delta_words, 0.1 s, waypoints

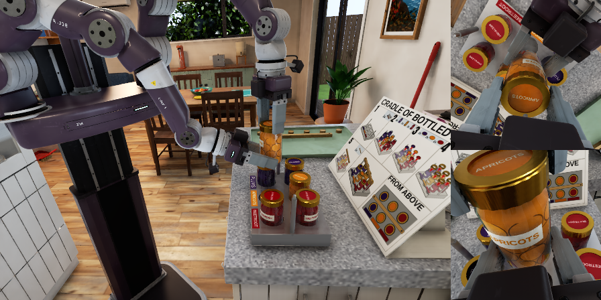R 99 304 578, 92 38 2, 2 0 -100, 57. L 100 211 578, 1 100 0, -40 0 92, 56. Base. Camera 480, -3 43 90, 100 6 0

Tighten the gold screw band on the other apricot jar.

R left 1 up 1 away 1 tipaway 0 close 2 L up 2 cw 6 close 11 B500500500
